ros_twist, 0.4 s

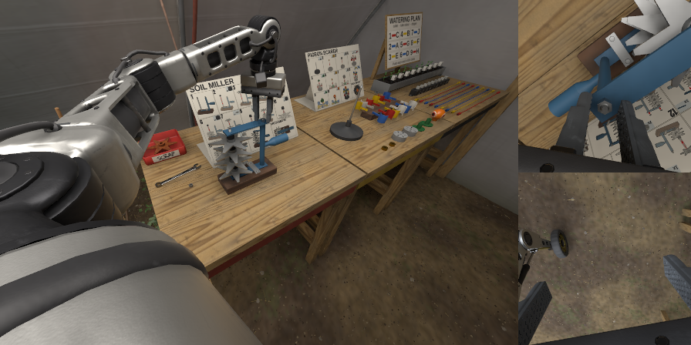R 160 -553 1091, 0 0 -100, 0 -100 0, 110. L 511 417 1021, 0 0 -100, -42 91 0, 26. Base. Head 42 43. Camera 101 56 1301, 54 50 -68, 68 -74 0

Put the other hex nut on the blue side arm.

right_twist: {linear: {x: 0.000, y: 0.000, z: 0.000}, angular: {x: 0.00, y: 0.00, z: 0.00}}
right_gripper: {position: 0.110}
left_twist: {linear: {x: -0.020, y: 0.015, z: 0.052}, angular: {x: 0.00, y: 0.00, z: 0.09}}
left_gripper: {position: 0.026}
cmd_vel: {linear: {x: 0.000, y: 0.000}, angular: {z: 0.000}}
head: {pan: 0.00, tilt: 0.00}
